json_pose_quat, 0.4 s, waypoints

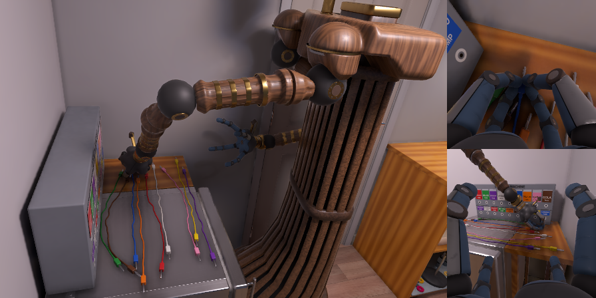R 318 -181 155, 88 45 17, 44 -59 -68, 195, tips 0 -110 179, 109 0 179, 0 109 179, -109 0 179. L 740 -121 27, 34 -64 -69, -39 -77 51, 12, tips 0 15 175, 12 0 174, 4 -17 176, -18 4 176. Base. Camera 485 1170 810, -11 -88 -45, -99 7 10
{"right": {"position": [0.318, -0.181, 0.155], "rotation": [0.443, -0.637, 0.092, -0.624], "gripper": 0.195, "thumb": [0.000, -0.110, 0.179], "index": [0.109, 0.000, 0.179], "middle": [0.000, 0.109, 0.179], "ring": [-0.109, 0.000, 0.179]}, "left": {"position": [0.740, -0.121, 0.027], "rotation": [0.315, 0.910, -0.133, 0.234], "gripper": 0.012, "thumb": [0.000, 0.015, 0.175], "index": [0.012, 0.000, 0.174], "middle": [0.004, -0.017, 0.176], "ring": [-0.018, 0.004, 0.176]}, "base": [0.000, 0.000, 0.000]}

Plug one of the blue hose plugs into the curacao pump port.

{"right": {"rotation": [0.444, -0.637, 0.092, -0.624]}, "left": {"position": [0.736, -0.114, 0.060], "rotation": [0.316, 0.910, -0.132, 0.234], "gripper": 0.000, "index": [0.011, 0.000, 0.173], "middle": [0.000, -0.011, 0.173], "ring": [-0.012, 0.000, 0.173]}}
